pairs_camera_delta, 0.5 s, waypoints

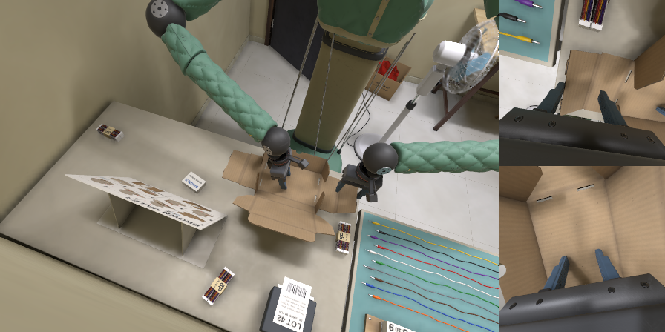R 132 49 954, 25 60 76, -30 80 -52, 50. L 343 89 901, -9 53 85, -95 -30 9, 64. Base. Camera 1641, 5 -53 -84

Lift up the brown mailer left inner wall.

R: position x=-1 y=+4 z=+8 rotation rx=-0.3 ry=+0.6 rz=-0.3 grip=+1 | L: position x=+15 y=+10 z=+8 rotation rx=+0.2 ry=-1.1 rz=+1.0 grip=-2 | base forward=+0 left=+0 turn_left=+0.0
